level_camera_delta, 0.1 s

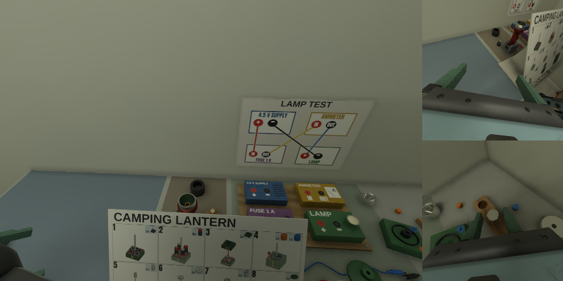R 729 572 304, 42 63 65, 85 -1 -53, 44. L -379 430 194, 58 53 61, 71 4 -71, 110. Base. Camera 629, 0 58 81, 100 0 0

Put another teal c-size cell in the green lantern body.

R500500500500500500471 L500500500 B500500500
